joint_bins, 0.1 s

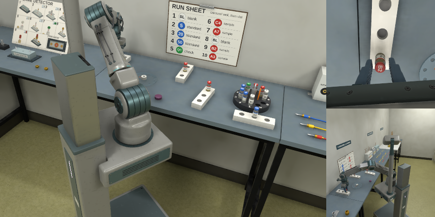R joints -90 49 -36 75 30 65 7, 276 577 917, 0 0 -100, 70 -72 0, 34. Torso joints 485. Base. Camera -390 -806 1651, 49 66 -57, 82 -56 5

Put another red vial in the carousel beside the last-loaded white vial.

128 128 128 128 128 128 128 78 128 128 128 128
